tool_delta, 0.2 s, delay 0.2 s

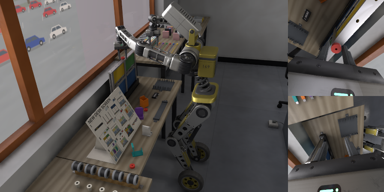R 50 705 2104, 0 100 -1, 94 0 -33, 52. L -190 717 1852, 0 100 0, -100 0 -9, 38. Base. Camera 1055, -2 50 87, 100 4 0

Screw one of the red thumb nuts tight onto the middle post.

L500500500500500391500
